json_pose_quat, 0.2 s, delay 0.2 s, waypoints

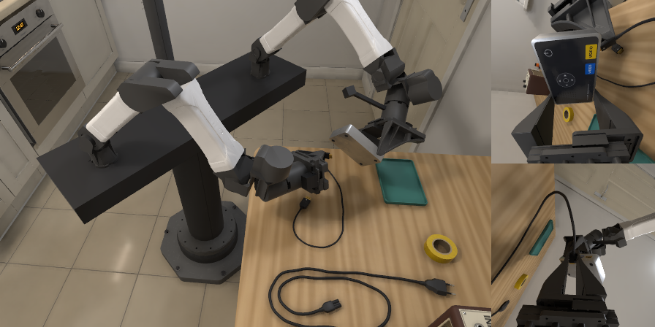R 493 60 118, 25 96 -9, -35 18 92, 14. L 580 124 142, 38 -81 -45, -63 13 -76, 70. Camera 780 -448 681, -51 47 -72, 69 72 -2
{"right": {"position": [0.493, 0.060, 0.118], "rotation": [0.215, -0.051, 0.738, 0.638], "gripper": 0.014}, "left": {"position": [0.580, 0.124, 0.142], "rotation": [0.030, 0.401, -0.750, 0.525], "gripper": 0.070}}

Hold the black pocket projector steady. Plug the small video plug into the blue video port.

{"right": {"position": [0.500, 0.081, 0.133], "rotation": [0.221, -0.121, 0.666, 0.702], "gripper": 0.004}, "left": {"position": [0.587, 0.120, 0.156], "rotation": [0.118, 0.443, -0.684, 0.568], "gripper": 0.059}}
